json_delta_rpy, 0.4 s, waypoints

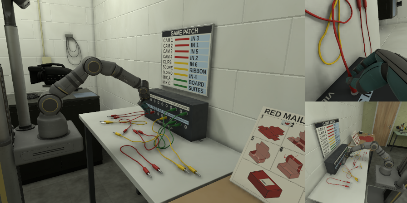R 624 48 75, 53 -13 -84, -6 98 -19, 0, tips 16 30 103, 15 45 104, 5 37 55. Base. Camera -21 -1065 459, 50 83 -24, 86 -51 1

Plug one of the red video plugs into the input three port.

{"arm": {"position": {"x": 10.2, "y": -1.7, "z": -0.2}, "rotation": {"roll": -0.2, "pitch": -0.5, "yaw": -0.3}, "thumb": {"thumb_x": 0.6, "thumb_y": 23.4, "thumb_z": -11.8}, "index": {"index_x": 4.2, "index_y": -24.4, "index_z": -15.1}, "middle": {"middle_x": 0.0, "middle_y": 0.0, "middle_z": -1.3}}}
